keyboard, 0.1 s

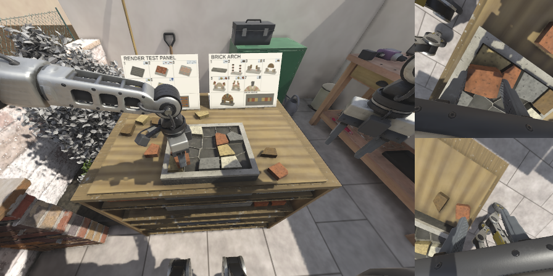R 372 290 239, 1 100 0, 73 -1 -69, 58. L -92 382 274, 0 100 0, -39 0 92, 58. Base. Head -2 47. Camera 498, 0 73 68, 100 0 0

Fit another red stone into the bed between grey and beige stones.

L> d8 f1 s1 e5 x10
